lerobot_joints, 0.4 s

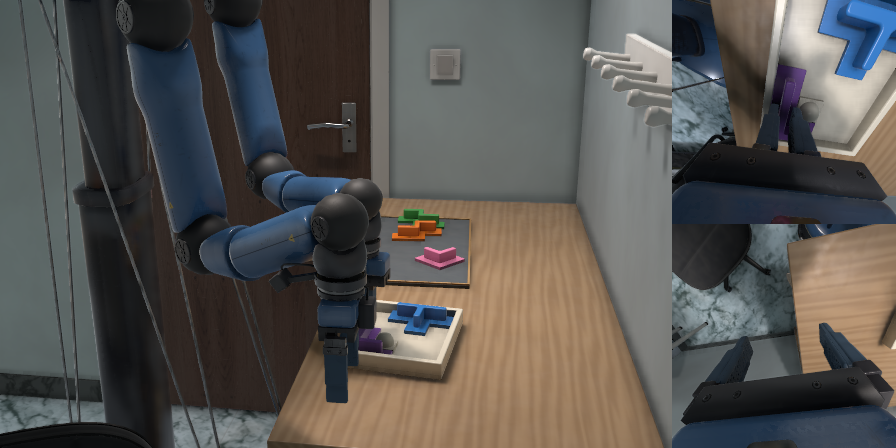R joints 36 8 107 0 -115 -36, 399 -446 135, 0 0 -100, 0 100 0, 94. L joints -47 14 87 0 -101 -50, 381 -107 65, 0 0 -100, 99 -13 0, 18. Torso joints 745. Base. Camera 560 -1437 682, -16 94 -31, 99 16 -2
{"right_j1.pos": 35.9, "right_j2.pos": 8.5, "right_j3.pos": 106.9, "right_j4.pos": 0.0, "right_j5.pos": -115.3, "right_j6.pos": -35.9, "right_grip.pos": 100, "left_j1.pos": -47.0, "left_j2.pos": 13.6, "left_j3.pos": 87.3, "left_j4.pos": -0.1, "left_j5.pos": -100.7, "left_j6.pos": -50.5, "left_grip.pos": 19, "t1.pos": 744.7, "forward.pos": 0.0, "left.pos": 0.0, "turn_left.pos": 0.0}

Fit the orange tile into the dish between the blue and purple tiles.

{"right_j1.pos": 35.9, "right_j2.pos": 8.5, "right_j3.pos": 106.9, "right_j4.pos": 0.0, "right_j5.pos": -115.3, "right_j6.pos": -35.9, "right_grip.pos": 100, "left_j1.pos": -39.1, "left_j2.pos": 6.4, "left_j3.pos": 101.1, "left_j4.pos": -0.1, "left_j5.pos": -107.2, "left_j6.pos": -46.0, "left_grip.pos": 29, "t1.pos": 744.6, "forward.pos": 0.0, "left.pos": 0.1, "turn_left.pos": 0.0}
